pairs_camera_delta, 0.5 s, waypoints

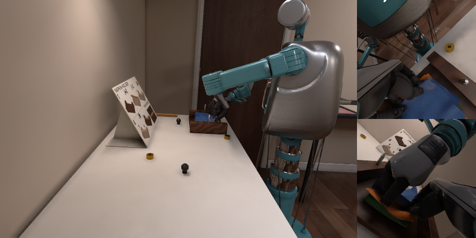R 210 -32 1366, -42 86 28, -91 -41 -10, 1, tips 15 35 124, 21 51 125, 4 52 125. L 218 -9 1294, -42 86 29, -91 -41 -9, 2, tips 14 -37 124, 21 -52 126, 4 -55 125. Base. Camera 436, 4 -95 -30

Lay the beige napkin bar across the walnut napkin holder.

R: position x=-1 y=-1 z=+0 grip=+29 thumb thumb_x=+0 thumb_y=-11 thumb_z=+1 index index_x=+1 index_y=+18 index_z=+0 middle middle_x=+0 middle_y=+18 middle_z=+0 | L: position x=+0 y=-1 z=+0 grip=+28 thumb thumb_x=+1 thumb_y=+12 thumb_z=+0 index index_x=+0 index_y=-17 index_z=+0 middle middle_x=+0 middle_y=-14 middle_z=+0 | base forward=+0 left=+0 turn_left=+0.0
